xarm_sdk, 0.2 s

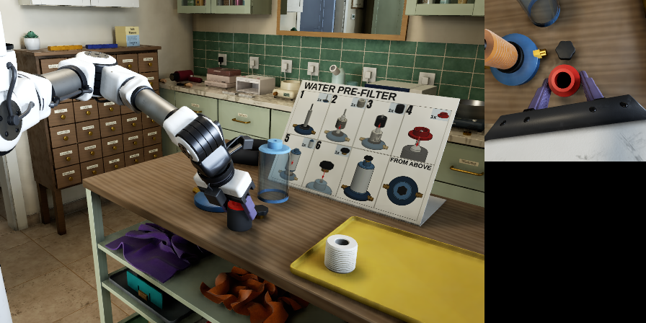R 608 -257 921, 55 -8 -83, -14 -99 0, 54. Camera -143 -632 1314, 85 42 -32, 44 -90 1
arm.set_servo_cartesian([608.0, -256.9, 920.7, 179.7, -34.0, -8.1])
arm.set_gripper_position(421)

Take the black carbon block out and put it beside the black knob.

arm.set_servo_cartesian([607.8, -256.8, 918.7, 179.7, -33.8, -8.1])
arm.set_gripper_position(629)
